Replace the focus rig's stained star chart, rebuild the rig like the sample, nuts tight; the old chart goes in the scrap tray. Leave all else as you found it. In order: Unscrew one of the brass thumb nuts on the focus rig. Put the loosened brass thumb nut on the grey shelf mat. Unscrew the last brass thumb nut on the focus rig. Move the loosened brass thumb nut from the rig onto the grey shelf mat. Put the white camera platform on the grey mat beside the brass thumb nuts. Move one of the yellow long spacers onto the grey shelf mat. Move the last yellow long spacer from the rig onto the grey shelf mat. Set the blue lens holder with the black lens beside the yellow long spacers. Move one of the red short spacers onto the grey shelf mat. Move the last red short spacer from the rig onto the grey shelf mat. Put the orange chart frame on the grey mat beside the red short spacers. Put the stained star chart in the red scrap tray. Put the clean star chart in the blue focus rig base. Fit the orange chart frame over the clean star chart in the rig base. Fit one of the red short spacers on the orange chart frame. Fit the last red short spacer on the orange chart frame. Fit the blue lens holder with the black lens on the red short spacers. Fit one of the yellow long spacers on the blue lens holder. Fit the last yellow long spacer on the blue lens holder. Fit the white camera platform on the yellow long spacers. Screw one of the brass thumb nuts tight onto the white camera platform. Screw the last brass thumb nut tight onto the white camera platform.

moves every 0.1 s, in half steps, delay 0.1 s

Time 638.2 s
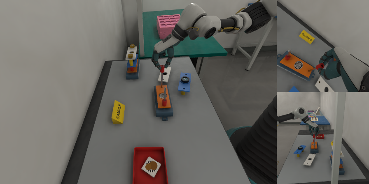C542 R524593396500600500400500504012t515534624i524561625m506562625r490543556l478542551e625557421

R502506498
R502520498
R504542498
R504562498
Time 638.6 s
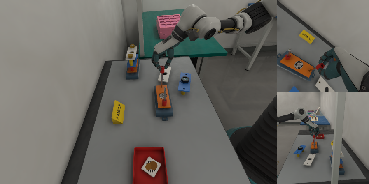C542 R524596396500600500400500504012t514534624i525560625m506562625r490543556l478542551e626558420

R504576498
R502582498
R502572498
R502556498
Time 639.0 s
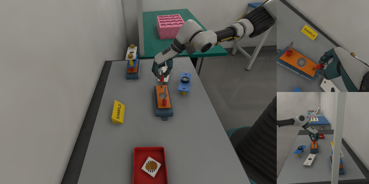C542 R525611396500600500400500504012t514534624i525560625m506562625r490543556l478542551e628561415

R502532500t502510497m499494498
hold
hold
hold
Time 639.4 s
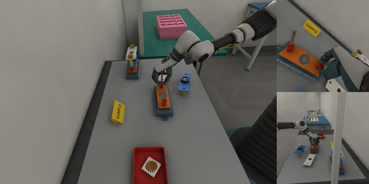C542 R525617396500600500400500504012t514534624i525560625m506562625r490543556l478542551e628562413

R502496498t501505499i499498499m500497499
R502498498t500499500i500499500m500501500
Rt500498500i500502500m500503500
Rt500496500i500504500m500505500
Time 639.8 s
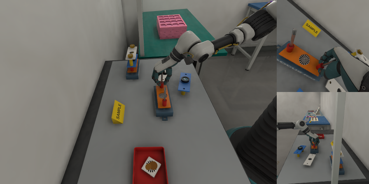C542 R525617396500600500400500504014t514533624i525560625m505562625r490543556l478542551e628562413

Rt500489500i500512500m500511500r500499502l500499501
R502492500t501478500i500523500m500522501r500500504l501497503
R502474500t501478500i499522500r500499504l500499504
R502452500m501513500r500497504l500499503
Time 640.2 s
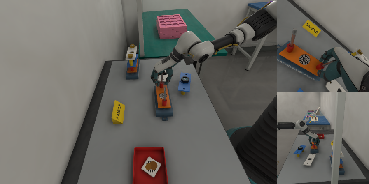C542 R525617396500600500400500504044t515518624i525577626m505578625r490543558l478540553e628562413

R502420498r500497504l500501504
R502398498r500500504l501499505
R504392500m500501500r500501504l501499504
R508410501r500500502
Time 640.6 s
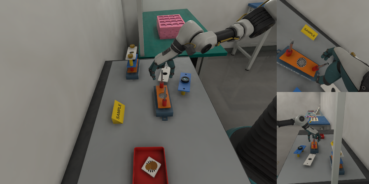C542 R524602396500600500400500504064t515507624i524587625m506586625r490541563l478540558e626559419

R524438504500504500500r500500502
R543466508500510500500r500499501
R571496516500518500500
R593520520500524500500
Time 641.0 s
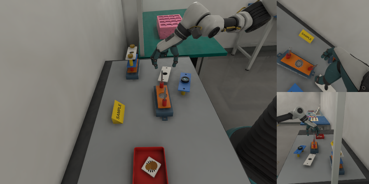C542 R530592397499600500400499508065t515507624i524587625m506587625r490540566l479539559e630557428

R606540525500528498500
R604550523500526498500
R589566520500522498500
R567580514500518500500
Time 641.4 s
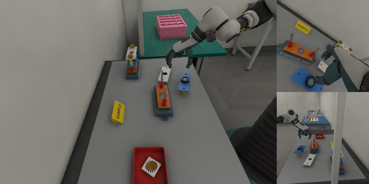C542 R549600402500600500403499525065t515507624i524587625m506587625r490540566l479539559e644560438

R539576508
R518560502
R502530498
R500512498
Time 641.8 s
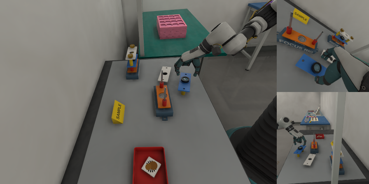C542 R556613404500600500405500531065t515507624i524587625m506587625r490540566l479539559e651564435

hold
hold
R500514498
R500532496500502500500
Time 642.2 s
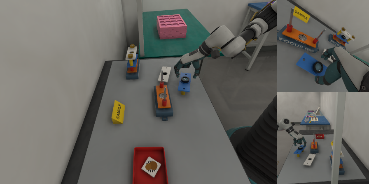C542 R556615404500600500405500531065t515507624i524587625m506587625r490540566l479539559e652565434

R500542496
R500536496t500506500i500495500m500495500
R500522498
R500510500i500495500m500495500
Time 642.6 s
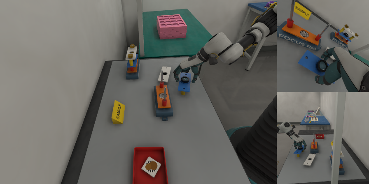C542 R556623403500600500405500532057t515511624i524583625m506583625r490540566l479539559e653567430

Rt500505500i500495500m500495500
Ri500495500m500495500
Rt500502500i500499500m500499500
Rt500508500i500498500m500498500r500500499l500500499
Rt501514499i500496500m500496499r500500497l501500497
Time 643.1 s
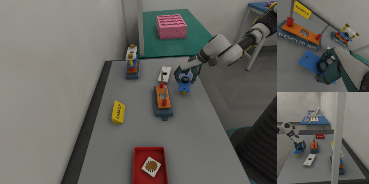C542 R556623404500600500405500532054t515512624i524580625m506581625r490540566l479539559e653567430

Rt501515498i499494499m500494498
Rt501515498i499492499m500492498r500500497
Ri499491499m500491498r500500497l501500498
Rl500500498
R500498496r500500497l500500498
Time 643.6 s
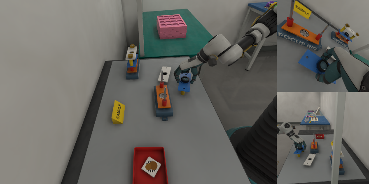C542 R556623404500600500405500532051t515514624i523580625m506580625r490540561l479539555e653567430

Rr500500497l500500498
hold
Rm500492499r500501498l500501498
hold
hold
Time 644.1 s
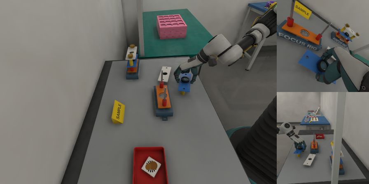C542 R556623403500600500405500532051t515514624i524580625m507580625r491541558l479540552e653568429

R502480498r499501499l500501499
R500458498
R493428493500498500500
R483410486500496498500r500501499l500501499
R464408473500490500500
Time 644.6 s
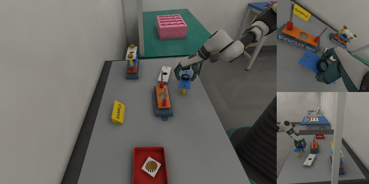C542 R555614403500600500405500531051t515514624i524580625m507580625r490541557l478541552e650564434

R445416459500486500500
R430426448502482500500t501515498r500501499
R421432443502480500500
R417450438500478500500
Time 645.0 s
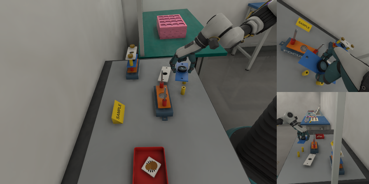C542 R544599395500600500402500522051t515514624i524580625m507580625r490542556l478542551e637563425

R413464438500478500500
R423482443500480500500
R434492450500482500500
R457506466500488502500
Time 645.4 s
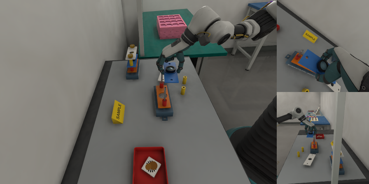C542 R528593384501600500400501508051t515514624i524580625m507580625r490543556l478542551e625561408

R478512482500494502500
R495512493
hold
hold
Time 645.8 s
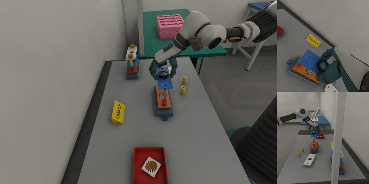C542 R523596381501600500400501504051t515514624i524580625m507580625r490543556l478542551e623561404

hold
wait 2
R504494502
hold
hold
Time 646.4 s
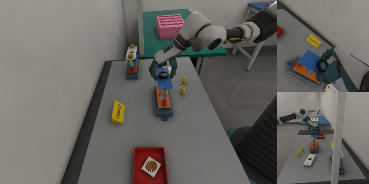C542 R523596381500600500400500504051t515514624i524580625m507580625r490543556l478542551e624561405

hold
hold
R502496498500498500500
R502500498
R502502498500498500500
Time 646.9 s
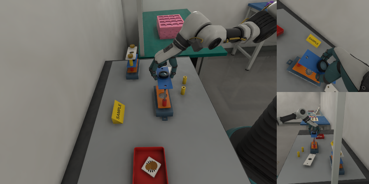C542 R523596381500600500400500503051t515514624i524580625m507580625r490543556l478542551e623561405

R504506498
R504506498
R504506500
R502502500
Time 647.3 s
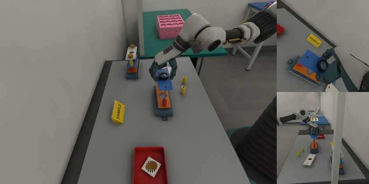C542 R523598381500600500400500503051t515514624i524580625m507580625r490543556l478542551e624561404

hold
hold
hold
R504508500
R504520500
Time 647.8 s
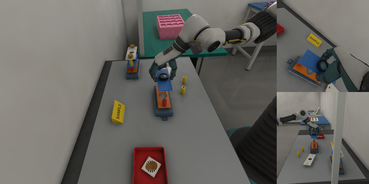C542 R523599381500600500400500503051t515514624i524580625m507580625r490543556l478542551e624561404

R504532500
R504536498
R504546498
R504552498
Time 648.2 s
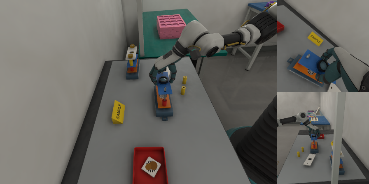C542 R523606381500600500400500503051t516514624i524580625m507580625r490543556l478542551e625562403

R502546500
R502534500
R502518500
hold
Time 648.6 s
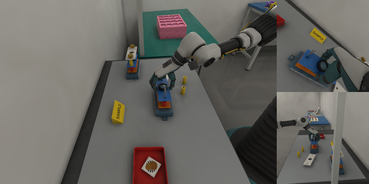C542 R523615381501600500400501503051t516514624i524580625m507580625r490543556l478542551e626563401

hold
hold
R502498498t500508499i500496500m500496499
Rt501500500i500499500m500499500
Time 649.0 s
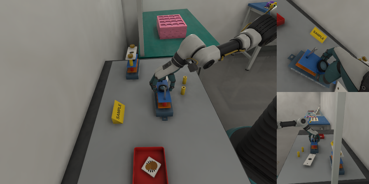C542 R523615381500600500400500503051t515514624i524580625m507580625r490543556l478542551e626563400

Rt500498500i500502500m500502500
Rt500496500i500504500m500504500
Rt500495500i500506500m500506500r500499502l500499501
R502494500r500497503l501497503
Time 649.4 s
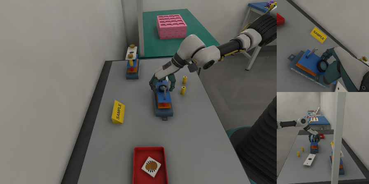C542 R523615381500600500400500503059t516510624i524584625m507584625r490542556l478542551e626563400

R502478500t500498500i500502500m500502500r500498506l501498505
R504460500t499507500i500494500m500493500r500499509l501499508
R506446501t499513500i500488500m500488500
R512446503i500488500m500488500l500500504
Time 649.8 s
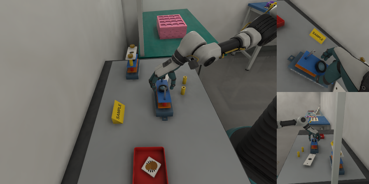C542 R524610381500600500400500503052t515513625i524581625m507580626r490540565l479539559e626563402

R525456510t500511500i500488500m500488500
R543474516t500504500i500495500m500494500
R566492524t500503500i500495500m500495500
R581502533t500503500
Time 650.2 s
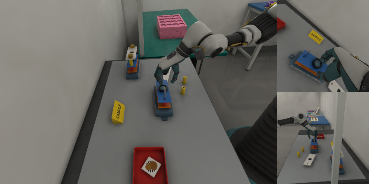C542 R531605384500600500400500503033t515522625i524570626m507570626r490540566l478539560e631565410

R593516536t500503499i500497499m500497499r500500499
R593530536t500502500i500499500m500500499r499500500
R582548529t500501500r499500500
R562558524500502500500m500501500r500500501
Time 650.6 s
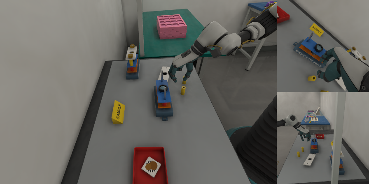C542 R548610391500600501400500503028t515525624i524568625m507568625r490540566l478539560e645567426

R539556513r501500500
R518544506500500500500
R504524500
hold
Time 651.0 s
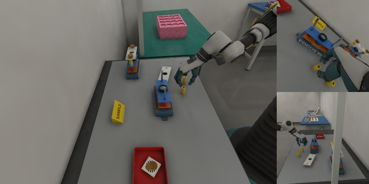C542 R553619393500600500400500503028t515525624i524568625m507568625r490540566l478539560e650568427

R500500498
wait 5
R500498498
hold
hold
hold
R498508500
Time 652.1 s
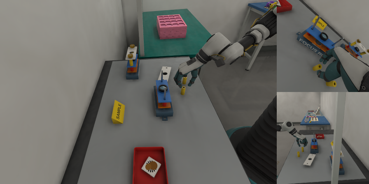C542 R552620393500600500400500503028t515525624i524568625m507568625r490540566l479539560e650568426

R496518502
R496526500
R498524500t500506500i500494500m500495501
R500516498t500512500i500489500m500489501
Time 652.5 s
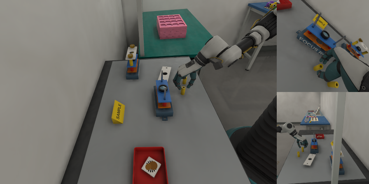C542 R552625393500600500400500503027t515526624i524567626m507568625r490540566l479539560e650569424

Rt500507500i500494500m500494500
Rt501506499i499497499m500497499r500500499l500500499
Rt501509497i499496498m499497498r500500497l501500497
Rt501512496i499495498m499496498
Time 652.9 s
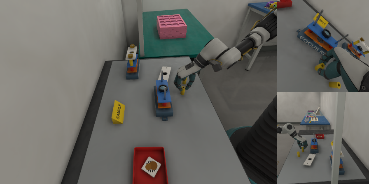C542 R552626393500600500400500503014t515533624i523561625m507562625r491540565l479539559e650569423

Rt501510497r500500497
Rt501510497i499493498m500495498r500500497l501500497
hold
Rr499500497
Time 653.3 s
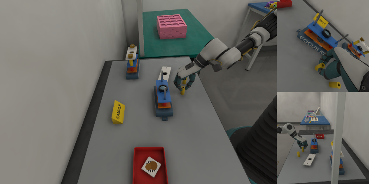C542 R552626393500600500400500503012t515534624i524561625m506562625r491540561l479539555e650569423

R500486498t501508498i499495499r499500497l500500498
R500466498t500506498i499496499m500496498l500500498
R497438494r500501498
R487412485m500497499r500501498l500501499
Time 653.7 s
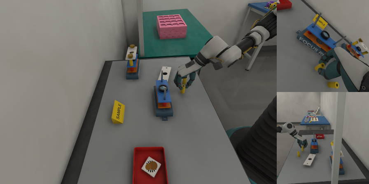C542 R551620393500600500400500503013t515533624i523561625m506561625r490540559l479539553e650568425

R471398469l500501499
R452400452
R441408441r500502499l500501499
R438412434
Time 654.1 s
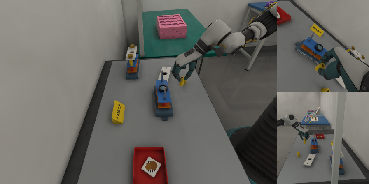C542 R543602385500600500400500503013t514533624i523560625m506562625r490541557l479541552e640567419

R436414434
R436416434
R438432434
R441458437
